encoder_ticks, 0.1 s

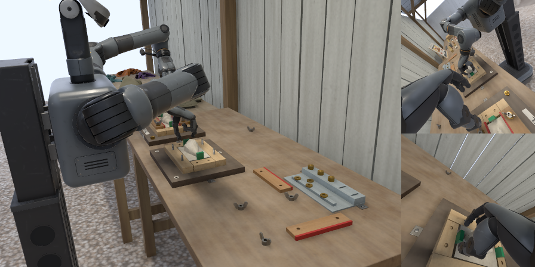R joints 106 -6 -88 85 69 -93 127, 411 270 91, 1 -2 -100, 97 -24 1, 24, tips 17 18 123, 26 73 125, 6 43 72, -13 40 65. L joints 63 108 -58 76 143 -104 -95, 416 539 242, 0 0 -100, 0 100 0, 71, tips 16 -3 123, 27 -90 125, 6 -90 125, -13 -40 66. Torso joints 609. Base. Camera 23 -981 542, 32 89 -32, 93 -36 -6
3258,1978,1043,3010,2838,986,3490,24,17,18,123,26,73,125,6,43,72,-13,40,65,2765,3276,1387,2917,3680,864,972,71,16,-3,123,27,-90,125,6,-90,125,-13,-40,66,609,0,0,2048

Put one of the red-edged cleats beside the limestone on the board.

3265,1986,1063,3012,2843,970,3478,23,17,19,124,26,73,125,6,43,74,-13,40,66,2761,3276,1384,2919,3681,869,969,71,16,-3,123,28,-90,125,6,-90,125,-13,-40,66,613,0,0,2048
